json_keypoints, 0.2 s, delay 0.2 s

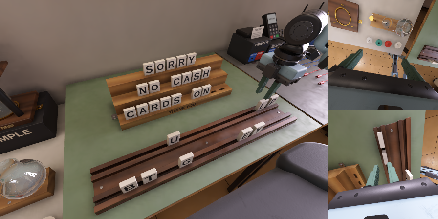R 422 -512 956, 1 1 -100, -100 1 -1, 24. L 402 381 1117, 0 0 -100, 0 -100 0, 110. Base. Head -24 46. Camera 195 -33 1290, 63 -28 -72, -41 -91 0
{"right": {"points": [420.6, -512.6, 1075.9, 443.7, -512.2, 956.0, 399.4, -511.8, 955.7]}, "left": {"points": [402.0, 381.1, 1237.3, 402.1, 316.1, 1117.3, 402.0, 446.1, 1117.2]}, "base": [0.0, 0.0, 0.000], "head": [-0.420, 0.804]}

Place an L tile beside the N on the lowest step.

{"right": {"points": [411.4, -522.4, 1062.8, 434.0, -522.3, 942.9, 389.8, -521.9, 942.7]}, "left": {"points": [402.3, 381.1, 1237.1, 402.4, 316.2, 1117.1, 402.3, 446.2, 1117.1]}}
